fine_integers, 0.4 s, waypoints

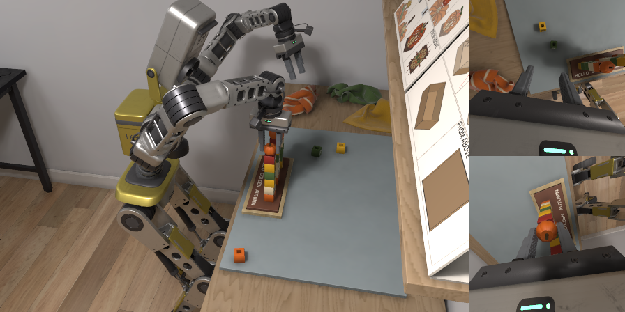R 375 -95 233, 0 0 -100, -99 10 0, 37. L 408 276 298, 34 -16 -93, -42 -91 0, 48. Base. Camera 549 -1208 1027, -20 78 -59, 97 22 -4
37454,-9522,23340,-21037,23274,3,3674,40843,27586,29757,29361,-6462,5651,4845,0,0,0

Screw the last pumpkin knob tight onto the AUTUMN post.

37429,-9530,23351,-21012,23300,2,4774,40842,27583,29750,29427,-6453,5547,4845,-1,1,5
